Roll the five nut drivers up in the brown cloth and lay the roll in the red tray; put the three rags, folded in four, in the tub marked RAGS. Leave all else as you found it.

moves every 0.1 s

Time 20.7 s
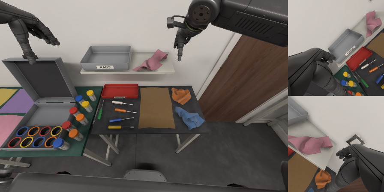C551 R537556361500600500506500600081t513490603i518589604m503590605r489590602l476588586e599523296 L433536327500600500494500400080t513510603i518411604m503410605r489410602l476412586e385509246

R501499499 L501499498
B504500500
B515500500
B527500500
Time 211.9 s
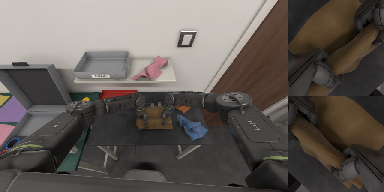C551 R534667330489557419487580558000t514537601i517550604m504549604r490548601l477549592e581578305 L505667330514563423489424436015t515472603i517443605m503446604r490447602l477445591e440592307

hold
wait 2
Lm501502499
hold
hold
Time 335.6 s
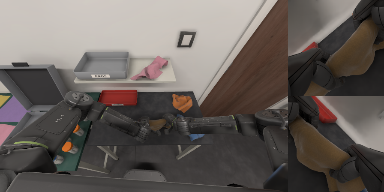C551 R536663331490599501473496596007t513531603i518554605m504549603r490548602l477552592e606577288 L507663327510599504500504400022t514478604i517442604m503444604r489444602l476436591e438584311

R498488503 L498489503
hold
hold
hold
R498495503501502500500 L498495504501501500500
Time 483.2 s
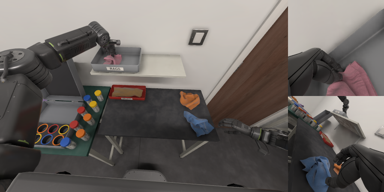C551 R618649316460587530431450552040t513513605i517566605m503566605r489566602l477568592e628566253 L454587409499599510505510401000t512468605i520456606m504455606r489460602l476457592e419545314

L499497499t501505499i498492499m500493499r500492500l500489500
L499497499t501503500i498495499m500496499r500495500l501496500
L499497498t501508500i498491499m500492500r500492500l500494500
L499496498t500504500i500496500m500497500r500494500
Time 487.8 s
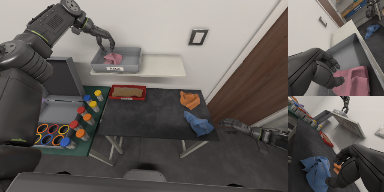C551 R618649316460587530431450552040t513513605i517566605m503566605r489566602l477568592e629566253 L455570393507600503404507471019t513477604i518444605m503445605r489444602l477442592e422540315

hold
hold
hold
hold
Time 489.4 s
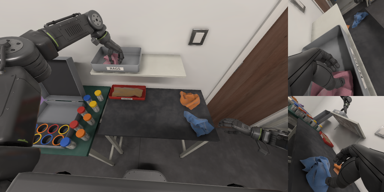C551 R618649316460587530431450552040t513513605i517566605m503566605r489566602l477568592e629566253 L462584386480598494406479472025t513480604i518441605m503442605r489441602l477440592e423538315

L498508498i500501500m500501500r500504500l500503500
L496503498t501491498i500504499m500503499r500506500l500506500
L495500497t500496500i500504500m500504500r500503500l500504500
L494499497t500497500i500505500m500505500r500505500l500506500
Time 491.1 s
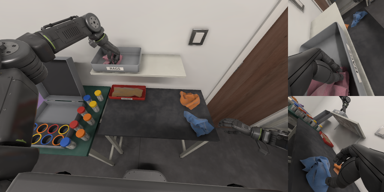C551 R618649316460587530431450552040t513513605i517566605m503566605r489566602l477568592e629566253 L460586385480598494406479472000t513470605i518458606m503459606r489462602l477460592e420539314

Lt503473488i498515493m501509495
L498499499
L498494499
L498489498m502507496
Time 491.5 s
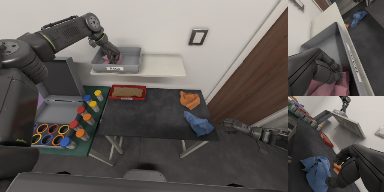C551 R618649316460587530431450552040t513513605i517566605m503566605r489566602l477568592e629566253 L459586385480598494406479472000t513468605i519457606m502461605r489462602l477460592e420539314

L498485498
L497483498
L493484499501500498500
L489485500501500497500
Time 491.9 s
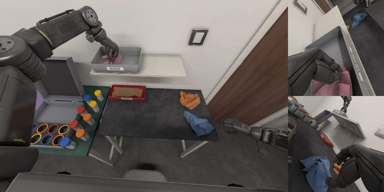C551 R618649316460587530431450552040t513513605i517566605m503566605r489566602l477568592e629566253 L459580385481598495406480472000t513468605i519457606m502461605r489462602l477460592e420537314

L486485500501500495500e496495497
L485486500501500495500
L482490500502500494500
L480496500502500495500
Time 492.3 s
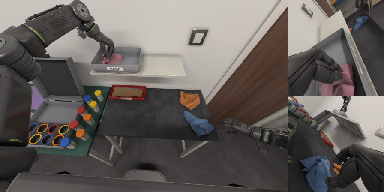C551 R618649316460587530431450552040t513513605i517566605m503566605r489566602l477568592e629566253 L454576386487599496405486471000t513468605i519457606m502461605r489462602l477460592e417536312

L478500500502500495500
L479501499501500495500
L484500499501500496500
hold
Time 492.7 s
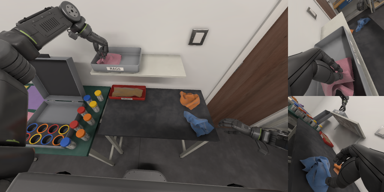C551 R618649316460587530431450552040t513513605i517566605m503566605r489566602l477568592e629566253 L447576386493600498405493471000t513468605i519457606m502461605r489462602l477460592e414538311

L497500498
hold
hold
hold
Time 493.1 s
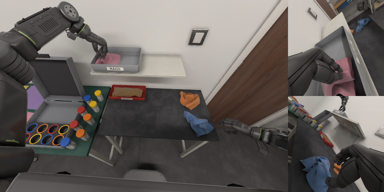C551 R618649316460587530431450552040t513513605i517566605m503566605r489566602l477568592e629566253 L447576386493600498404493471000t513468605i519457606m502461605r489462602l477460592e413538310

L492502499
L486504498
L482507498
L483508498t502475489
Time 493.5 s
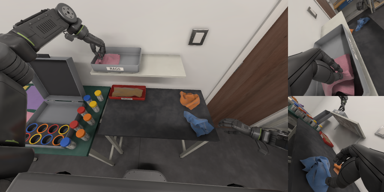C551 R618649316460587530431450552040t513513605i517566605m503566605r489566602l477568592e629566253 L443577386493600498405493471000t513468605i519457606m502461605r489462602l477460592e412539310

L488505498t501481493i497510496m502503498r500497500l499497500
L493501498t500490497i498504498m501500499r500496500l500497500
L497497498t500502500i499492501m501491500r500492500l499488501
L499495499t500498499i500499499m501497499r500495500l501496500
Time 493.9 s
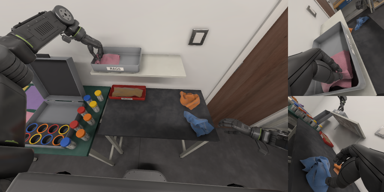C551 R618649316460587530431450552040t513513605i517566605m503566605r489566602l477568592e629566253 L440579386493600498404493471000t513467605i518455606m502457606r489458602l477456592e411540310

L499493499t500505500i500494499m501492499r500493500l500494500
L499492498t500502500i500499499m501497500r500497500
L499490498t500507500i500493500m500493500r500492500l500493499e504493501
L501488498t500502500i500498500m500498500r500496500l500496499e506490502
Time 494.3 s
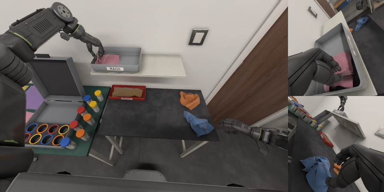C551 R618649316460587530431450552040t513513605i517566605m503566605r489566602l477568592e629566253 L440576386493600498404493471007t513471605i518450605m504450605r489451602l477449592e412538310

L508487501499500503500t500507500i500493500m500493500r500492500l500492500e515488504
L517487503498500505500t500502500i500499500m500498500r500498500l500498500e524485508
L526492504498500507500t500505500i500496500m500496500r500495500l500496500e529487511
L529496504498500508500m500498500l500498500
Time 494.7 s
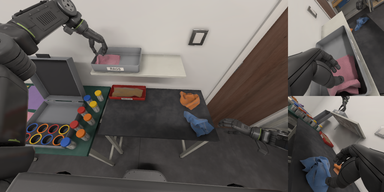C551 R618649316460587530431450552040t513513605i517566605m503566605r489566602l477568592e629566254 L445572387488599496405488471017t512475605i518446605m504446605r489445602l477444592e418534312

L521500501
L510500499
hold
hold
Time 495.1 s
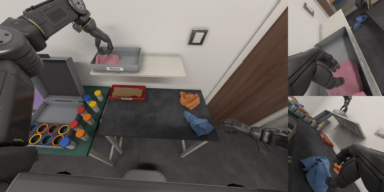C551 R617649316460587530431450552040t513513605i517566605m503566605r489566602l477568592e628566253 L450572388483598495406483472021t512478605i518444605m504444605r489443602l477442592e422532313

hold
L500511504
L501521509
L500527511
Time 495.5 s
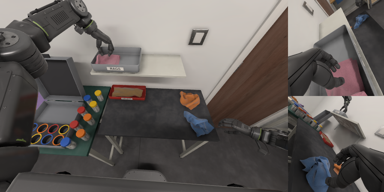C551 R618649316460587530431450552040t513513605i517566605m503566605r489566602l477568592e629566253 L451575390484599495406483472021t512478605i518444605m504444605r489443602l477442592e425535315

L499526509
L499523505
L499520501
L498516499
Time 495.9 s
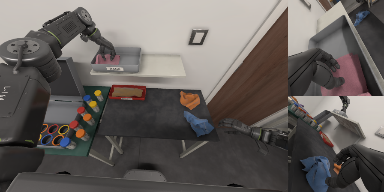C551 R618649316460587530431450552040t513513605i517566605m503566605r489566602l477568592e629566253 L451584393484599495406483472021t512478605i518444605m504444605r489443602l477442592e429540317

L499514499
L501508500
L503504500
L506501500
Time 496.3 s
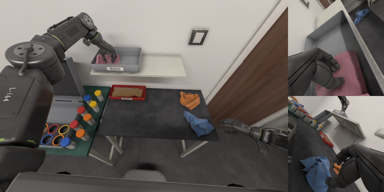C551 R618649316460587530431450552040t513513605i517566605m503566605r489566602l477568592e629566253 L451588393484599495406483472021t512478605i518444605m504444605r489443602l477442592e430542318

L509500499i500499500
L512500499
L512500500
L509499500i500498501m500499500
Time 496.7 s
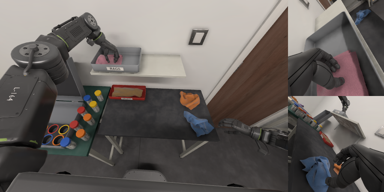C551 R618649316460587530431450552040t513513605i517566605m503566605r489566602l477568592e629566253 L455588394484599495406483472021t512478605i518444605m504444605r489443602l477442592e433542319

L505496499
L501487498
L499479497
L498473495e504483497
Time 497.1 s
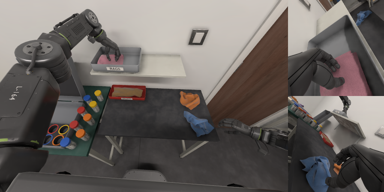C551 R618649316460587530431450552040t513513605i517566605m503566605r489566602l477568592e628566253 L457584394484599495406483472022t512478605i518443606m504443605r489443602l477442592e435541319

L497471492i500501499e498479496
L496469489e491477494
L495470488e490480493
L496479490e493486495
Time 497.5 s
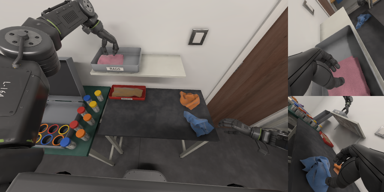C551 R617649316460587530431450552040t513513605i517566605m503566605r489566602l477568592e628566253 L456574392483598495406483472022t512478605i518444605m504443605r489443602l477442592e432533317

Le499493498
hold
L499499498
L499499498
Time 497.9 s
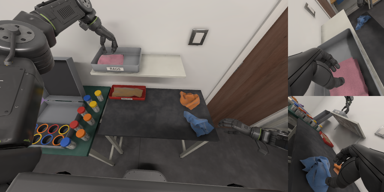C551 R618649316460587530431450552040t513513605i517566605m503566605r489566602l477568592e628566253 L456571391484599495406483472022t512478605i518444605m504443605r489443602l477442592e431531316

hold
hold
hold
L498499498
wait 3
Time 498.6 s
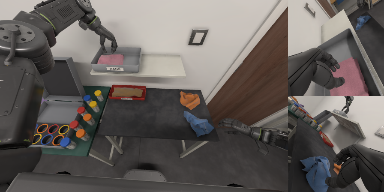C551 R618649316460587530431450552040t513513605i517566605m503566605r489566602l477568592e628566253 L456571391484599495406483472022t512478605i518444605m504443605r489443602l477442592e431531316

R502505504497498496500t500499500i500501500m500501500r500501500l500501500 L498492485503497495500t500501500i500499500m500499500r500499500l500498500
R505510509494495491500m500502500r500502500l500502500 L498485471505494489500t500502500i500498500m500498500
R506513512492494486500t500498500i500502500 L498481460506493484500r500498500l500498500
R506514512492493484500 L499482456507492482500i500498500
